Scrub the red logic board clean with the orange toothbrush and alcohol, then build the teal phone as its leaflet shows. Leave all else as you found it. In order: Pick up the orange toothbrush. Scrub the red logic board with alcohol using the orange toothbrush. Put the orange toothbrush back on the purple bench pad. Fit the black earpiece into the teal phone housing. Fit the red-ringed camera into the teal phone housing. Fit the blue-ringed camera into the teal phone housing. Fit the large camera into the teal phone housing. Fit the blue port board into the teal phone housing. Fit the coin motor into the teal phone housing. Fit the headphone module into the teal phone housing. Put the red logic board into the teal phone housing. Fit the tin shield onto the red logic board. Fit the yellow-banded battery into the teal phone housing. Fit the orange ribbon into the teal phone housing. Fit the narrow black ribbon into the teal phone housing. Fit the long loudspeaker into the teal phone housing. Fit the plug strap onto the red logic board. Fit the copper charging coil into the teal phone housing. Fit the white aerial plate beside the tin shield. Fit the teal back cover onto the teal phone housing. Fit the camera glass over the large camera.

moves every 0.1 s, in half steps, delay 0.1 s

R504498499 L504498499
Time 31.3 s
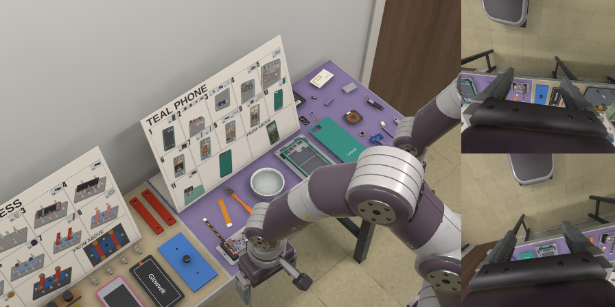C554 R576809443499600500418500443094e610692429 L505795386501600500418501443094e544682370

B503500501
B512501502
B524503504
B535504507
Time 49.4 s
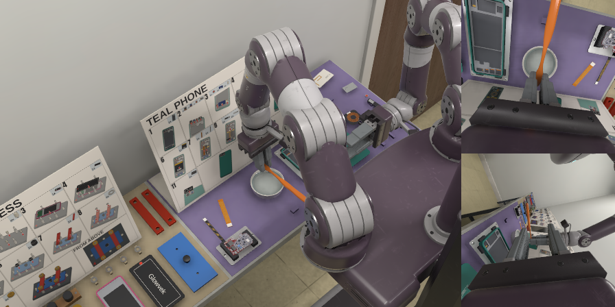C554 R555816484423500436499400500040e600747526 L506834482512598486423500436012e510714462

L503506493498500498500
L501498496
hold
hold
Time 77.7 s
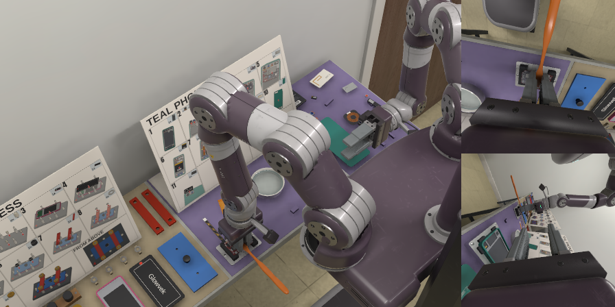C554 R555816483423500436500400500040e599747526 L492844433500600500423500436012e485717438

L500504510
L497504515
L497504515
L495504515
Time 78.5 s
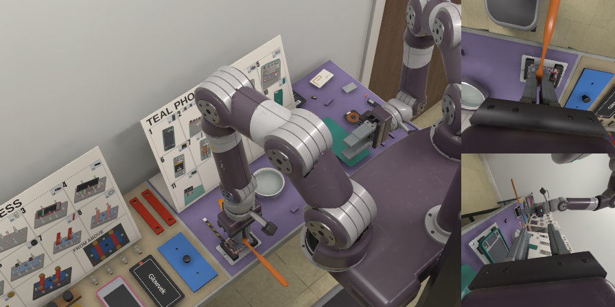C554 R555816483423500436500400500040e599747526 L491844438500600500423500436012e487716441

L501504506
L508504499
L513504494
L517504491
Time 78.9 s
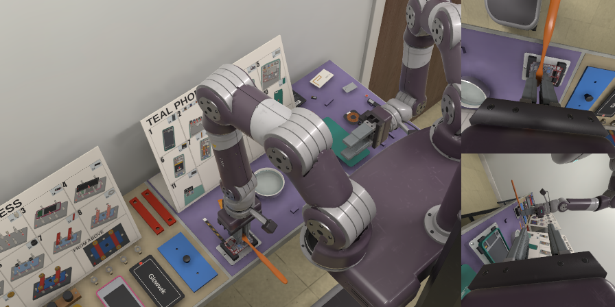C554 R555816483423500436500400500040e599747526 L491844439500600500423500437012e488716442

L516504489
L514504487
L514504487
L514504487
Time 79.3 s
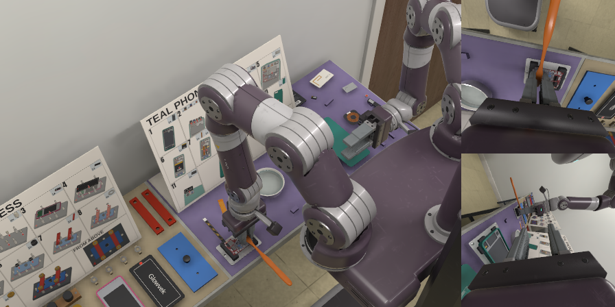C554 R555816483423500436500400500040e599747526 L494844438499600500423500437012e488717443

L514504489
L512504490
L507504497
L503504504
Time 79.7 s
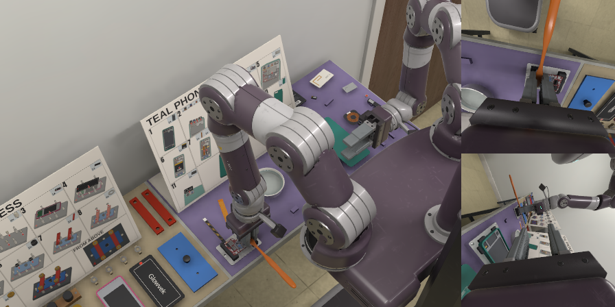C554 R555816483423500436500400500040e599747526 L496844437500600500423500436012e489717443

L498504509
L494504511
L492504514
L492504514
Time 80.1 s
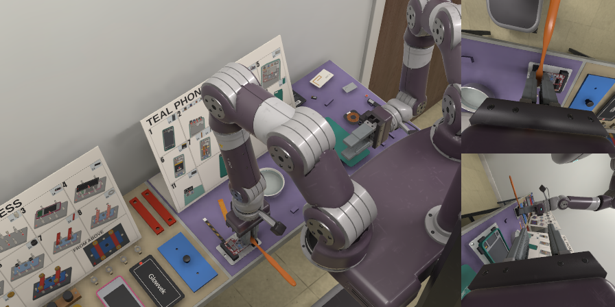C554 R555816483423500436500400500040e599747526 L496844438500600500423500436012e490717444

L492504512
L490504512
L492504512
L492504510
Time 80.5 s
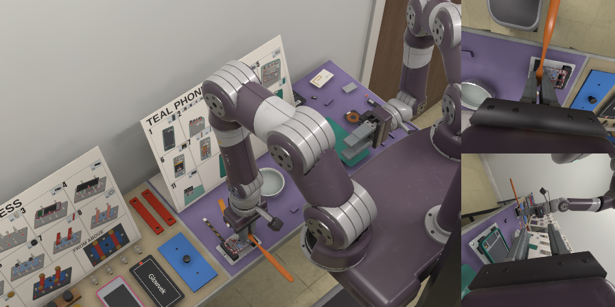C554 R555816483423500436500400500040e599747526 L494844441500600500423500436012e490716444

hold
L496504503
hold
hold
L501504496
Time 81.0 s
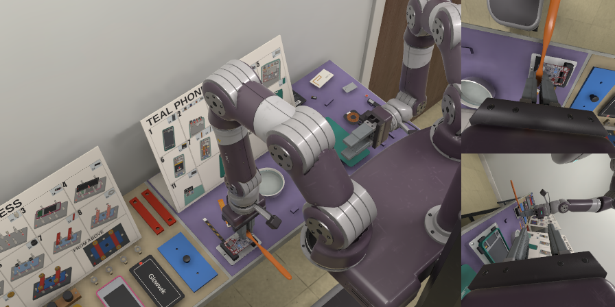C554 R555816483423500436500400500040e599747526 L494844442500600500423500436012e490716445

L504502491
L508502486
L507504484
L509504484
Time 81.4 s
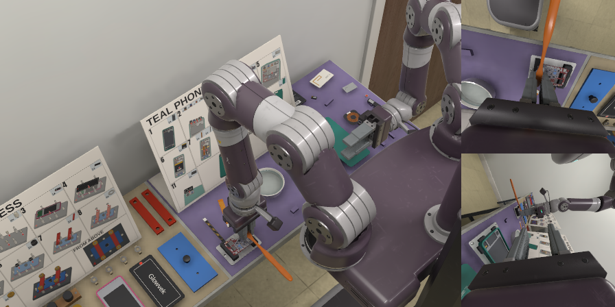C554 R555816483423500436500400500040e599747526 L494844441500600500423500437012e490716444

L509504484
L507504484
L507504482
L507504482
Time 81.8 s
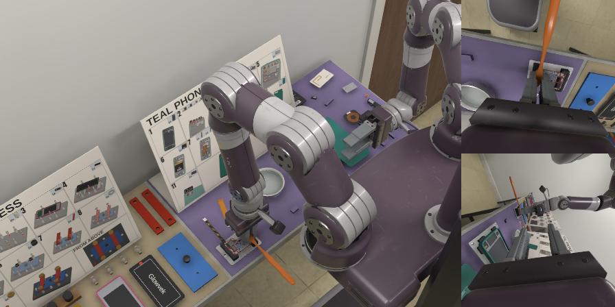C554 R555816483423500436500400500040e599747526 L496844438500600500423500437012e490717444

L507504484
L501504492
L494504499
L489504504
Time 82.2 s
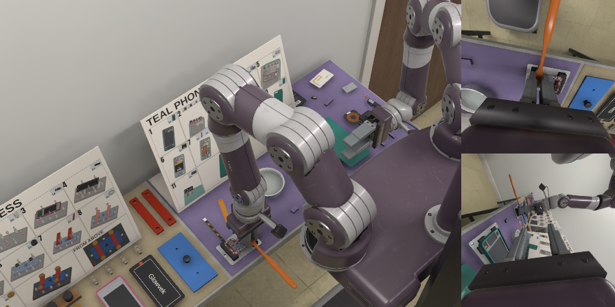C554 R555816483423500436500400500040e599747526 L496844437500600500423500437012e489717443

L487504506
L485504507
L485504507
L485504507
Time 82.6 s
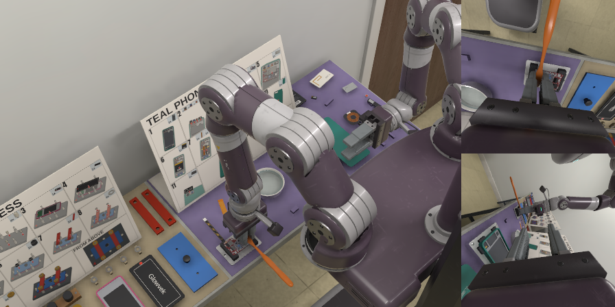C554 R555816483423500436500400500040e599747526 L494844438500600500423500436012e488717442

L487504506
L487504506
L487502506
L492504499
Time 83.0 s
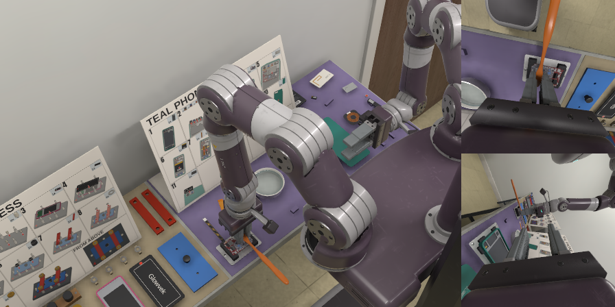C554 R555816483423500436500400500040e599747526 L492844439500600500423500436012e488716442

L498504490
L503504485
L505504483
L505504481
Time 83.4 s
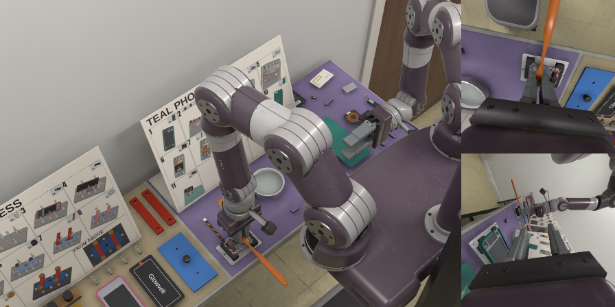C554 R555816483423500436500400500040e599747526 L491844438500600500423500437012e487716441

L505504481
L505504481
L505504483
L505504483
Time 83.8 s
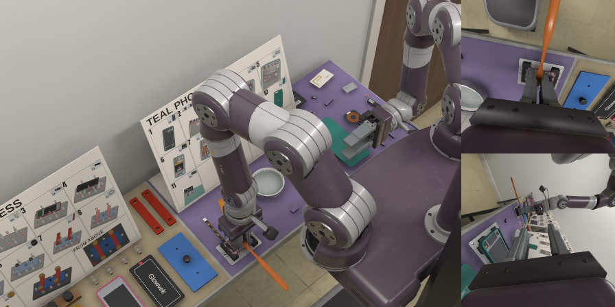C554 R555816483423500436500400500040e599747526 L492844435500600501423500437012e486717439

L505504483
L498504490
L491504498
L486504503
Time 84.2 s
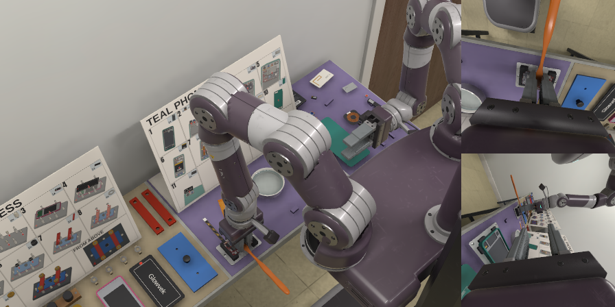C554 R555816483423500436500400500040e599747526 L492844433500600500423500437012e485717438

L485504507
L483504507
L485504507
L485504505
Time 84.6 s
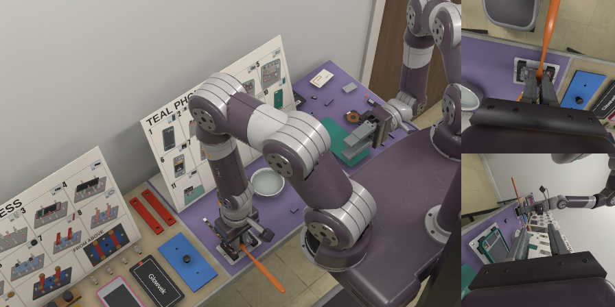C554 R555816483423500436500400500040e599747526 L489844434500600500423500436012e484717437

L485504507
L485504507
L487502505
L491502498
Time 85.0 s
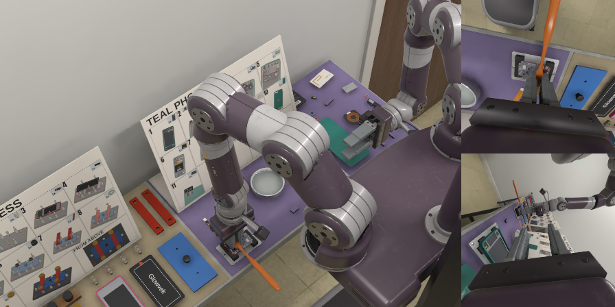C554 R555816483423500436500400500040e599747526 L487844435500600500423500436012e484716437

L498504490
L503504485
L507504482
L509504482
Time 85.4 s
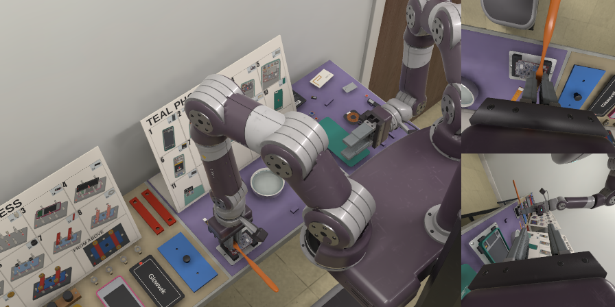C554 R555816483423500436500400500040e599747526 L486844434500600500423500437012e483716436

L507504482
L505504485
L507504484
L507504484
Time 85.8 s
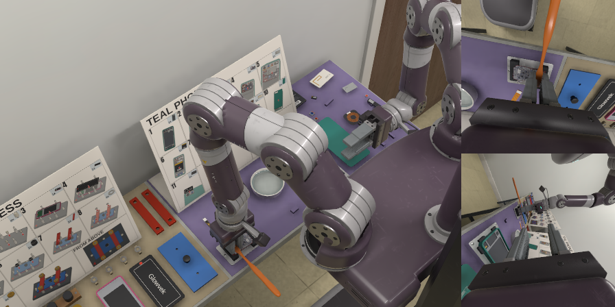C554 R555816483423500436500400500040e599747526 L487844431500600501423500437012e482716434

L507504484
L501504492
L496504499
L491504504
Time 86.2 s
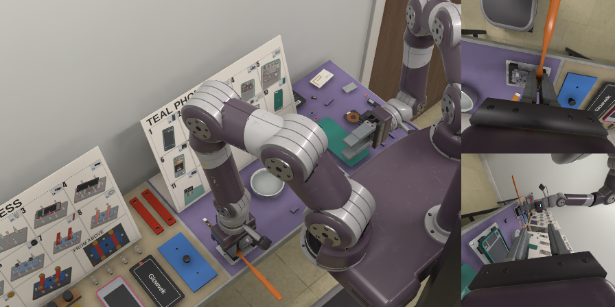C554 R555816483423500436500400500040e599747526 L488844430500600500423500437012e481717433

L487504508
L485504509
L487504508
L487504508
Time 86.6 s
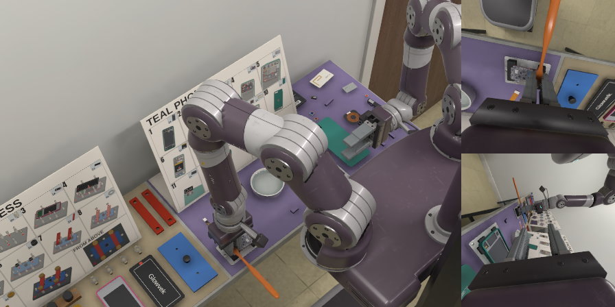C554 R555816483423500436500400500040e599747526 L486844431500600500423500436012e481716433

L488502510
L488502510
L489502508
hold
